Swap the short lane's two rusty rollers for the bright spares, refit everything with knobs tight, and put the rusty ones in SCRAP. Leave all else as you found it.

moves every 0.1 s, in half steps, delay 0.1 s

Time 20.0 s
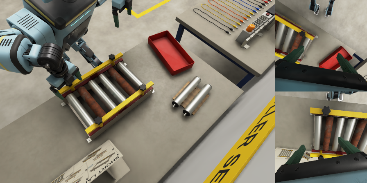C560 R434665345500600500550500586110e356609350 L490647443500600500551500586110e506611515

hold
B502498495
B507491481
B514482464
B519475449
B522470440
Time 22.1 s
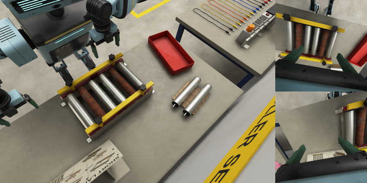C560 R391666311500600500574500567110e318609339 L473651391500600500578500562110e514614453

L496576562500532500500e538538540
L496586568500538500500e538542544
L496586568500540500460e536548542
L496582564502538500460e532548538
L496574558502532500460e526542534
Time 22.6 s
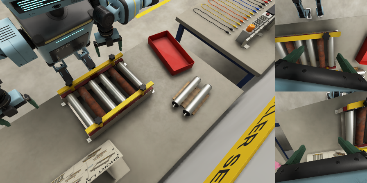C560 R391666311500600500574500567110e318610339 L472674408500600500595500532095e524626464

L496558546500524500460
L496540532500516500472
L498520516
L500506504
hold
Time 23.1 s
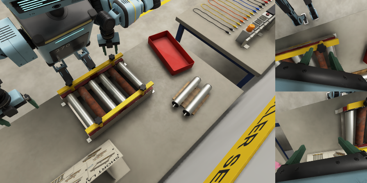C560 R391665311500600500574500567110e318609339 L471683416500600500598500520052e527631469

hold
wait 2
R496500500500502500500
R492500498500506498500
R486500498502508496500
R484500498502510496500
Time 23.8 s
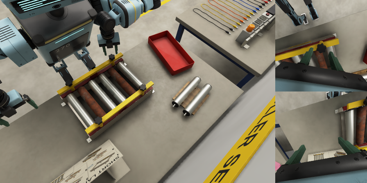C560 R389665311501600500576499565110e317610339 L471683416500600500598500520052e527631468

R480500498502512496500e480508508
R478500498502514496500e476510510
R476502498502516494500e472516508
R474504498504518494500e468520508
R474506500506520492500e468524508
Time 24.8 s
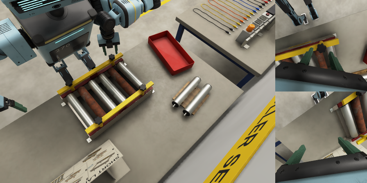C560 R376669312517598508592481534110e299625344 L471683416500600500598500520052e527631468

R494520514514520490500
R500522516514518488500
R508522520516516488500
R514522522516514490500e494556490
R522520526516512490500e502562484
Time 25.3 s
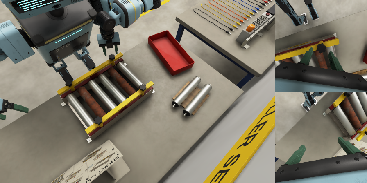C560 R377675317529594517594468514110e295640343 L471683416500600500598500520052e527631468

R530518528518510490500e508564480
R536516530516506492500e516556474
R544514536516504494500e524556472
R548508538516502496500e532550470 Le500498502
R550504540514500496500e540544468
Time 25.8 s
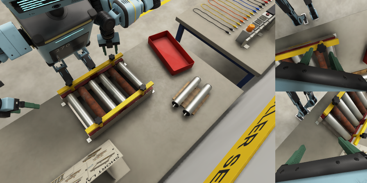C560 R387679326537588530592461502110e300656336 L471683416500600500598500520052e527631468

R554500544510496498500e544538466
R554498546510494500500e554528464
R554492548508494502500e558518464
R552492550504492504500e556510466
R548490552502492506500e564504466
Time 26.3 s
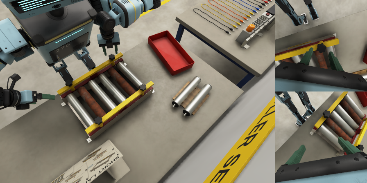C560 R402678338534586538592461504110e314663326 L471683416500600500598500520052e527631468

R544488552498492508500e564494468
R538488550496492510500e562482472
R534488548494492510500e562476476
R530488548492492510500e562474478
R526490546488492510500e564466482
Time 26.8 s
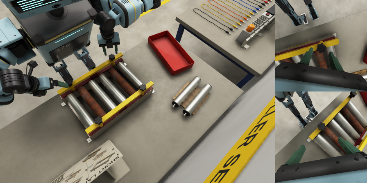C560 R412675352523590537595470513110e332659319 L471683416500600500598500520052e527631468

R520490540486494512500e560462486
R516492536486496512500e552460490
R512494534486498510500e546460494
R510494530484498510500e542456496
R506496524484498510500e542454500 Le500500500
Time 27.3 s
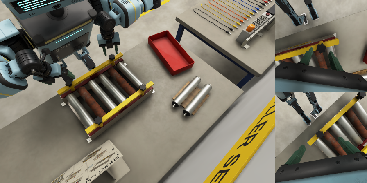C560 R417673362512596524597483520110e347647316 L471683416500600500598500520052e527631468

R504498520484500510500e534454504
R504498516484500508500e534458506
R502498514484500508500e532464506
R500498512484502506500e526464508
R500500508486502506500e520466508 L500500500
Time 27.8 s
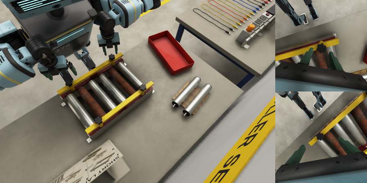C560 R417672367504600509598495521110e355636318 L471684416500600500598500520052e527631468

R500500506490500504500e516472508
R498500504492502504500
R498500504492502504500
R500500502494500502500
Re500490504
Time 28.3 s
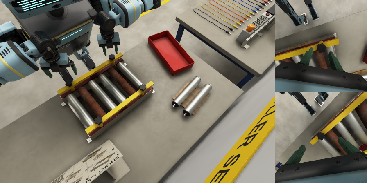C560 R417672368500600500598500520110e359631319 L471683416500600500598500520052e527631468

hold
hold
R500498500
hold
R500502500498500500460
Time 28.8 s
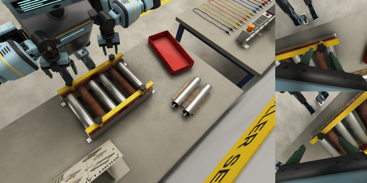C560 R417672368500600500598500520110e359630320 L471683416500600500598500520052e527631468

R500520500498500500460
R500540502500500500460 L500500498
R500550500500502500463
R500550500
R498532500
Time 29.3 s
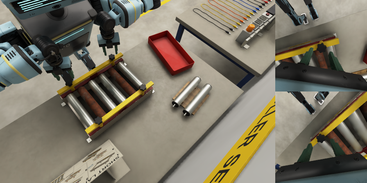C560 R417682368500600499598500519051e360635318 L471683415500600500598500520052e527631468

hold
hold
hold
hold
R500524500 L500524502
R500546500 L500548504
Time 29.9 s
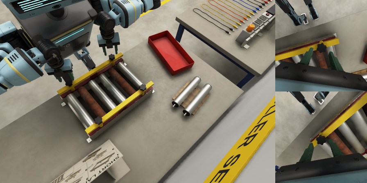C560 R417685368500600499598500519051e360637318 L471685416500600500598500520052e527632468

R500552498502500502500 L502554502
R500546498 L502546500e506518500
R500528500 L500526502
L500508502
hold
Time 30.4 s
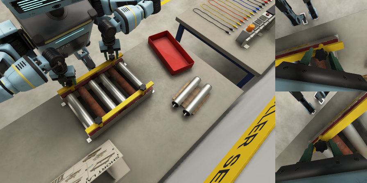C560 R417695368499600500598501519051e360642317 L471695416500600500598500520052e528637468

R500500500500500500472 L500500500500500500472
hold
hold
hold
hold
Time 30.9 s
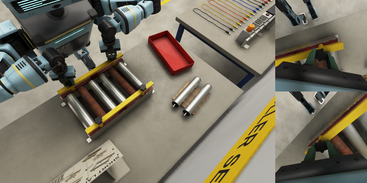C560 R417695368499600500598501519033e360642317 L471695416500600500598500520034e528637468

hold
R500500500500450500500 L500500500500452500500
R502498500500402500500e502508498 L500500500500404500500
R502498500500384500500 L500500500500388500500e498480506
R502498500500382500500 L502500500500388500500
R500498500502382500500 L502500500500388500500
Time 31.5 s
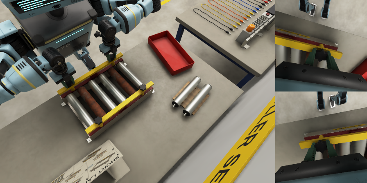C560 R417695368500600500554500584033e361645316 L471695416500600500556500583034e527634468

R500498500502384500500e500512498 L502498500500386500500e496482504
R500498500502384502500 L502498502500386500500
R500498500502384502500 L502498502500388500500e494478506
R500498500502382502500 L502498502500388500500
R500498500502382502500e502510500 L502498502500388500500
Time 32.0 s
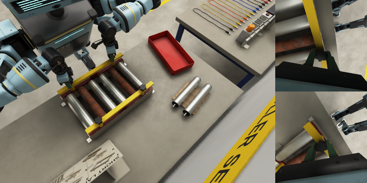C560 R417695368500600500448500586033e361649316 L471695416500600500454500589034e526629469

R500498500502384502500 L502498502500388500500
R500498500500384502500 L502498504500386500500e492478506
R500498500500382502500 L502498504500386500500
R500498500500382502500 L502498504500386500500
R500498500500382502500e506508500 L502498504500388500500e490476504
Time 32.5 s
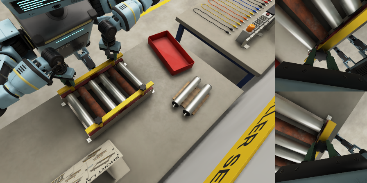C560 R417695368501600500400501492033e362653316 L471695416499600500400499502034e524624469

R500498500500384502500 L502498504500388500500
R502498500500384502500 L502498504500388500500
R502498500498382502500e508508500 L500498504500388500500e488474504
R502498500498382502500 L500498504500388500500
R502498500498384502500 L500498504500388500500
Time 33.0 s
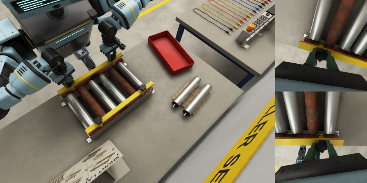C560 R417695368501600501452501412033e362655316 L471695416499600500440499420034e522619470

R502498500498384502500 L500498504500386500500e484472502
R502498500498390502500 L500498504500394500500
R502498500498432500500 L500498502500434500500
R502498500498474500500
hold
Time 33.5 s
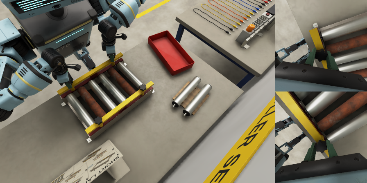C560 R417695368500600501536501407033e363659316 L471695416500600500519500402034e519613470

hold
R502498500498502500519 L500498502500500500519
hold
hold
hold
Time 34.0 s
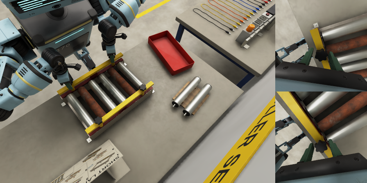C560 R417694368500600500535500407052e364659316 L472694416500600500519500402053e519613471

R498502500500508500500e496484500 L500502500500508500500
R498502500500548500500e490462498 L498502500500550500500e524548494
R500500500500592500500 L498500500500592500500e534566496
R502498500500612500500 L502500500500610500500
R500500500500614500500e496484500 L502500500500614500500
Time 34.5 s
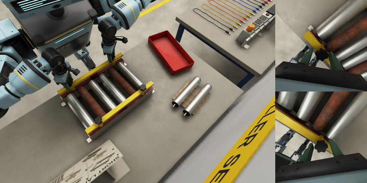C560 R417694368500600500479500402052e362653316 L472695416499600500462500407053e524623470

R498500500498614500500 L500500500500614500500
R500500500498614500500 L498500500500614500500e506518496
R502500500500616500500 L500500500500616500500
R500500500500616500500e496486500 L500500498500616500500
R500500500500614500500 L500500500500614500500
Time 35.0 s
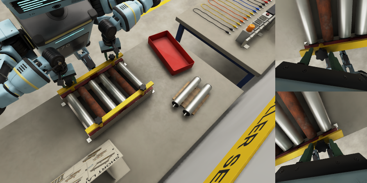C560 R417695368500600500404500473052e361649316 L472694416500600500400500490053e526629469

R500500500500616500500 L500500500500616500500e504514498
R500500500500616500500 L500500500500616500500
R500500500498614500500e496480500 L500500500500614500500
R500500500498614500500 L500500500500614500500
R500498500500616500500 L500502500500616500500e504514498
